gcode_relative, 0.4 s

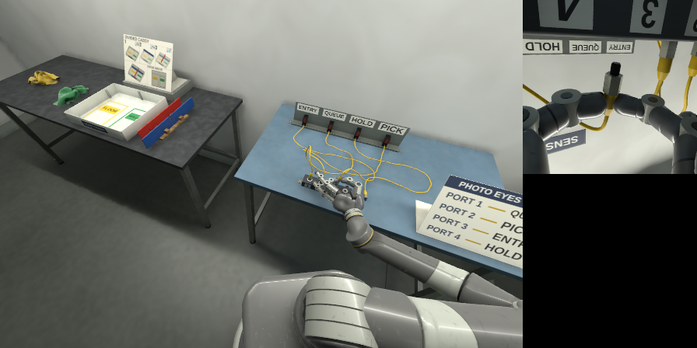R 560 -239 97, 99 -6 -9, 6 100 -2, 5, tips 0 -15 157, 30 99 175, 0 13 160, -30 94 177. Base. Camera 16 148 834, 63 -6 -77, -10 -100 0

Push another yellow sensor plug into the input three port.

G91 G1 X4.0 Y5.9 Z-7.7 A-0.2 B-0.3 C-0.1 S0.0
